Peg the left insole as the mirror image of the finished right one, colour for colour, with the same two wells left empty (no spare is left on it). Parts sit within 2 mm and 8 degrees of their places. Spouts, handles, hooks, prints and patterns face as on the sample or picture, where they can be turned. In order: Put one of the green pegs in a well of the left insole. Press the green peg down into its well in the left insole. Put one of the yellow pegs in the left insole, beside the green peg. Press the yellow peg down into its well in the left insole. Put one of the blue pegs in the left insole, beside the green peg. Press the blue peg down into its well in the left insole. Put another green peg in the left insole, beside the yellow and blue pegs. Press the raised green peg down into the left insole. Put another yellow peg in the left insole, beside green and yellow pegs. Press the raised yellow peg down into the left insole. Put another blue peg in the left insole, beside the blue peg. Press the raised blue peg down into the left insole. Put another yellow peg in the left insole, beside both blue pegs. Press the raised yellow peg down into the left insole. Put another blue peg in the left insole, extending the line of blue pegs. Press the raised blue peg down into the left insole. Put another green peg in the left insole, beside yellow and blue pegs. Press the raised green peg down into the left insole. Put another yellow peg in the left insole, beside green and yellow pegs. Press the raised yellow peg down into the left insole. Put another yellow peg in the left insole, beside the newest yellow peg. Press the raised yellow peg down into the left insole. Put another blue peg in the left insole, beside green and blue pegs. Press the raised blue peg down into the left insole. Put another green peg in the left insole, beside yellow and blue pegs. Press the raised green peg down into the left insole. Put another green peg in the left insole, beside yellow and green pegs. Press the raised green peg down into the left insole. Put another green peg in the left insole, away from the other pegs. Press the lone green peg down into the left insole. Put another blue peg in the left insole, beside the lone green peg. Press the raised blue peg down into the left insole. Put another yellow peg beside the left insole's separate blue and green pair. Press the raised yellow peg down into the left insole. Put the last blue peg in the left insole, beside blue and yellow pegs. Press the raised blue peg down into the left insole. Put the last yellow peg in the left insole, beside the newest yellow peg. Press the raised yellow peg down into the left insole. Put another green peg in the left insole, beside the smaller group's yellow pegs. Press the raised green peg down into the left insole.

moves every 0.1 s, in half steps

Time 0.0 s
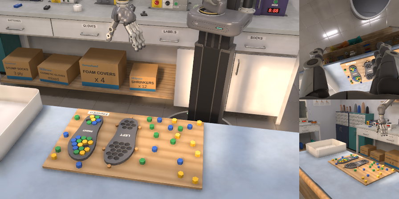C534 R471647593500600500586500448153t500408676i530590678m500590678r470590678e541514624

hold
B504500500
B515500500
B529500500
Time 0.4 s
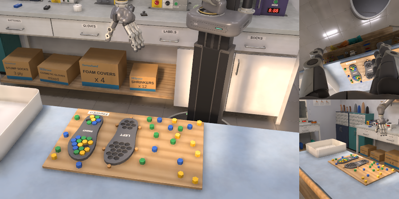C534 R470647590500600499586500448153t500408676i530590678m500590678r470590678e540514621

B541500500
B551500500
B557500500
B558500500
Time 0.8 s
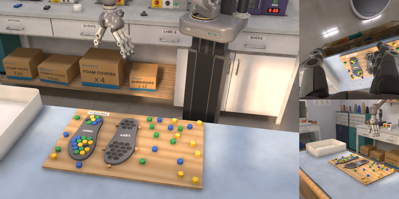C534 R457647570500600500586500448153t500408676i530590678m500590678r470590678e528514603

B556500500
B550500499
B541500499
B529500500
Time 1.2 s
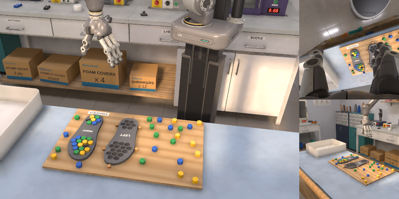C534 R446647552500600500586500448153t500408676i530590678m500590678r470590678e517514584

B515500500
hold
hold
hold
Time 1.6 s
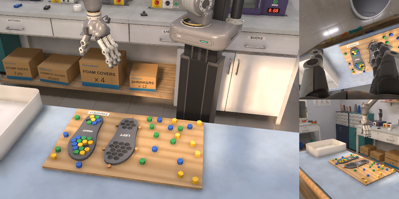C534 R446647551500600500586500448153t500408676i530590678m500590678r470590678e515514581

hold
hold
hold
hold
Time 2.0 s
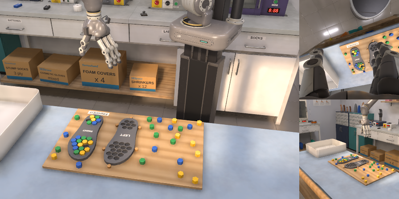C534 R446647551500600500586500448153t500408676i530590678m500590678r470590678e515514581

hold
hold
Ri500507497r500507497
Ri500517491r500517491
Ri500523487r500523487
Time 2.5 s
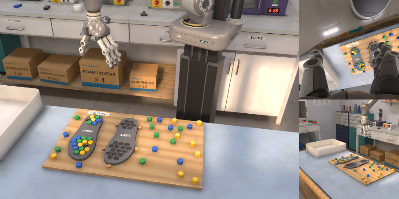C534 R445647550500600500586500448153t500408676i530596676m500590678r470596676e515514581

Ri500523486r500523486
Ri500516489r500516489
Ri500512491r500512491
Ri500508493r500508493
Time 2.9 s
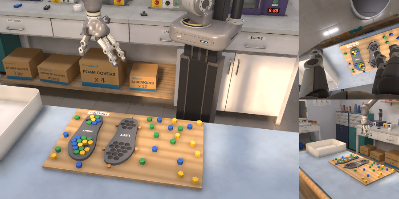C534 R445647550500600500586500448153t500407676i530619661m500590678r470619661e515514581

hold
R501502496t500505500i500503498m500495500r500503498
R509508482500494500500t500512500m500488500
R520516465501488498500
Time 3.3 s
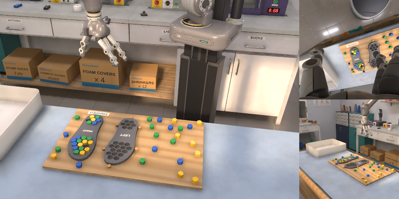C534 R446648549500600500587500450149t500412677i530625656m500585679r470625656e515515580

R533526440499486497500t500510499m500490499
R543534420499486497500t500508499m500490499
R547536413500486500500t500507500m500489500
R545536412498486499500t500507500m500488500
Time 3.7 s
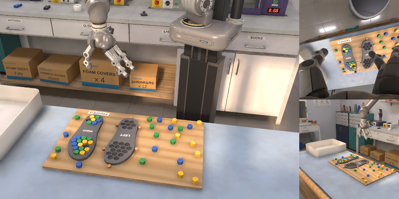C534 R455655533502600500591499460124t500424676i530625657m500571678r470625657e513518573

R547536413499486497500t500507500m500487500
R545538414499488497500t500507500m500488500
R545536412498486499500t500508500m500488500
R547536413498486499500t500508500m500488500
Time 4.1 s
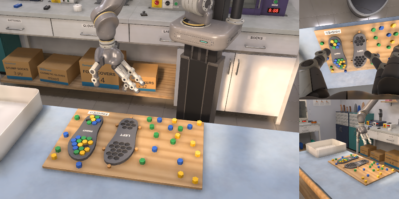C534 R465663513503600500595497469103t500431676i530625657m500556678r470625657e511523562

R547536413498486499500t500509500m500488497
R543534418499486497500t500509500m500488492
R534528436499486497500t500510499m500487485
R525520456498488499500t500510500m500488485
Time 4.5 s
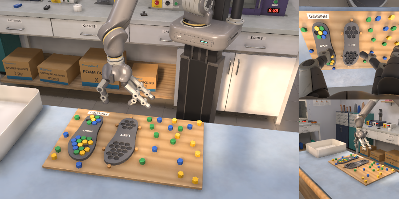C534 R474671496505600500598495480077t500440676i530625657m500540670r470625657e511530552

R513510477498492499500t500510500m500489490
R504502489t500510497m500490496
Rt500512491m500492499
R500500500498500499500t500512486
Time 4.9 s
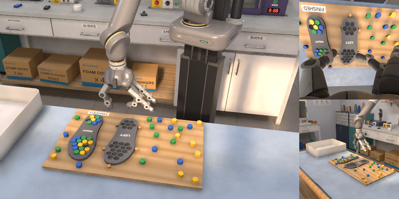C534 R476672492505600500598495483052t500453673i530625657m500527661r470625657e510532550

Rt500511484
Rt500511489
Rt500509494
Rt500507499
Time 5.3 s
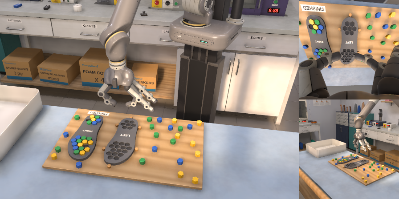C534 R476672492505600499598495483035t500467658i530625657m500525660r470625657e510532550

Rt500506500
Rt500495502m500498499
R510508502t500503501m500499500
R525518501501502498500
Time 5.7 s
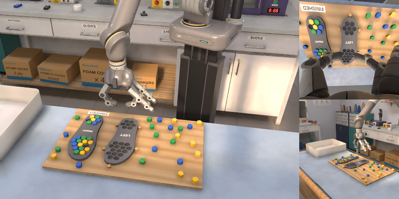C534 R477673492505600499598495483032t500469658i530625657m500524660r470625657e510532550

R544536497499504497500t500505499e512508479
R561558497499504497500e514516469
R572570497501504498500e509524465
R575572498499504497500e509528465
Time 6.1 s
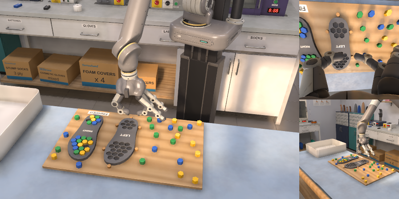C534 R489684492507600499598493480028t500473658i530625657m500524660r470625657e512536544

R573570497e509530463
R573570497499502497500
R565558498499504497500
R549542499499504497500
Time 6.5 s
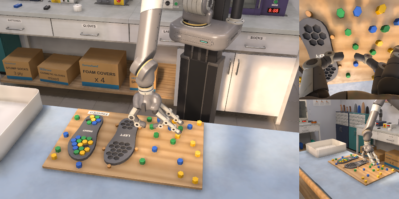C534 R505699491509600498597491478028t500473658i530625657m500524660r470625657e515543535

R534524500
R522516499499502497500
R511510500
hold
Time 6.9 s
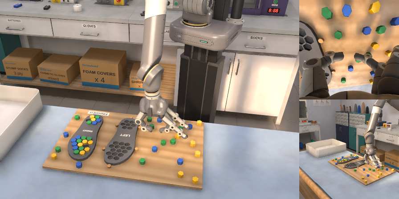C534 R510704491510599498597490476028t500473658i530625657m500524660r470625657e515545533

hold
hold
R514494492500516500500
R530488481500532500500
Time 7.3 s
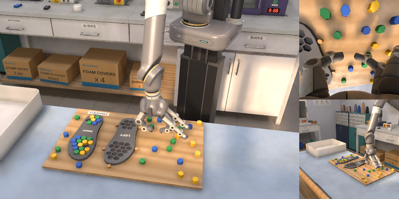C534 R511703490510599497595489471028t500473658i530625657m500524660r470625657e516545533

R548488473500536500500
R559492467500536500500
R554500469500534500500
R543508476500534500500
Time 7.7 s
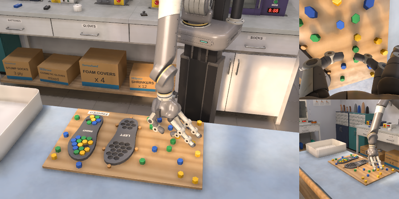C534 R523702483509599494584489446028t500473658i530625657m500524660r470625657e527543528

R530512483500528500500
R517510489500518500500
R508504495500508500500
hold
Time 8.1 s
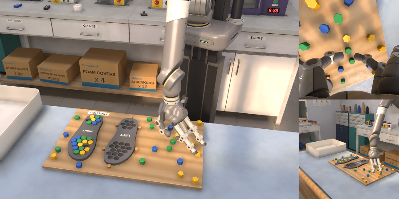C534 R527704481508599493574490434028t500473658i530625657m500524660r470625657e532545525

hold
R487494489500502500500
R473488475
R453490459500502500500
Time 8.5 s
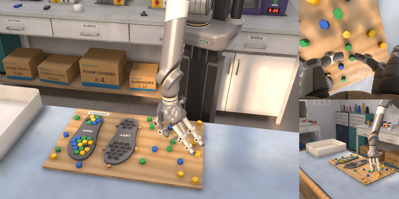C534 R525702478508599493573490433028t500473658i530625657m500524660r470625657e531545525

R437496445500504500500e485524488
R431498438500504500500e484532486
R434498437500504500500e480536486
R432498441e477538487
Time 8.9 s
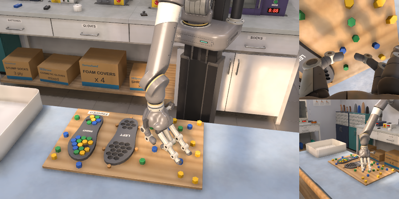C534 R510702465508599494571490431028t500473658i530625657m500524660r470625657e527552522

R434498441498504499500e478542485
R445504452e481540487
R460510464499504502500e485534490
R477510476e490526492
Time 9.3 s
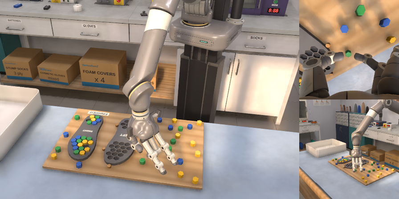C534 R498702454508599493570490429028t500473658i530625657m500524660r470625657e523561519

R486508486e495516496
R493506495e498506499
hold
hold
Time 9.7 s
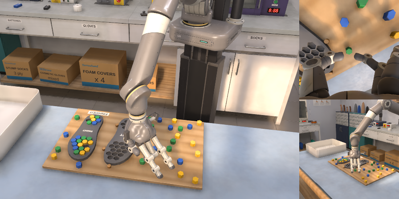C534 R496704453507599493569490429028t500473658i530625657m500524660r470625657e522564518

hold
R503492516500488500500
R506488536500476500500
R511490562498470499500
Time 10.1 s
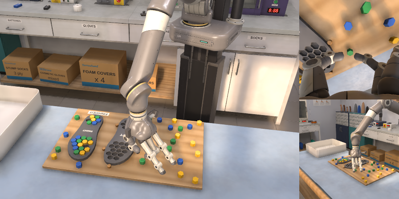C534 R497702456508599494576490435028t500473658i530625657m500524660r470625657e521560521

R514494582500468500500
R515498591500468500500
R517498592501468498500
R516498594503468499500
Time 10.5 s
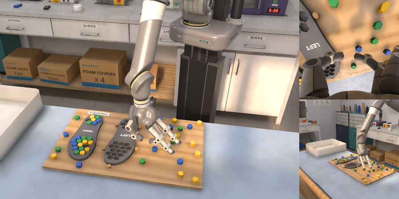C534 R500702476509599495589489456028t500473658i530625657m500524660r470625657e516550529

R517498592503470499500
R518498590500468500500
R516500589500468500500
R511504573503468499500e490484520
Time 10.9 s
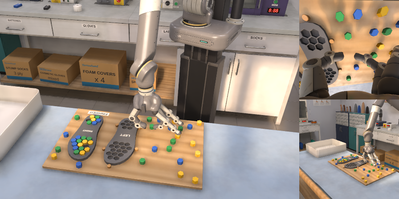C534 R504701496510599497597490480028t500473658i530625657m500524660r470625657e511543537

R508510552503470499500
R506512530502478501500
R504510518502486501500
R503504510
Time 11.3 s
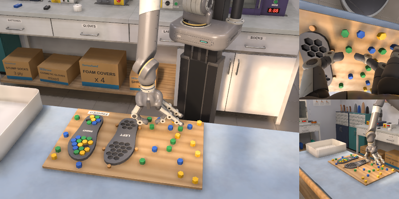C534 R506703504510600500599490497028t500473658i530625657m500524660r470625657e510543539

R501502503500498500500
hold
hold
R499508502t500503500m500496500
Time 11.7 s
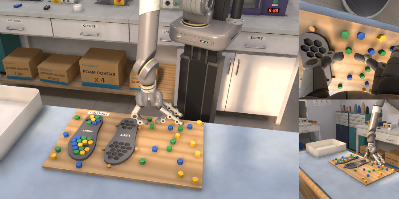C534 R506704505510600500599490498028t500473658i530625657m500524660r470625657e510543539

R501516503m500495500
R501516503500498500500t500504500m500495500
R501512503t500504500m500495500
R500506500m500495500
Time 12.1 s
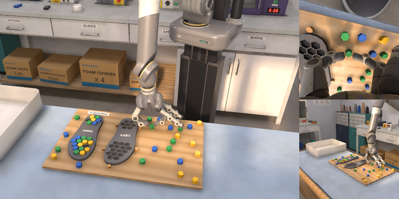C534 R506707505510599500599490499019t500477658i530625657m500519660r470625657e509545537

R500502500t500503500m500495500
Rt500504500m500495500
R500500500t500504500m500495500
R500498500t500500499m500499499
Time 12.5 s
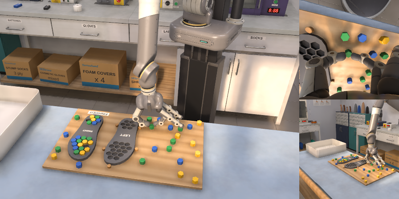C534 R506707505510600500599490499013t500479659i530625657m500515661r470625657e509545537

R500494500t500500499i500498502m500497498r500498502
R500488500i500496503r500496503
R500482500t500502499i500496504m500496498r500496504
R498476495500502500500m500497499
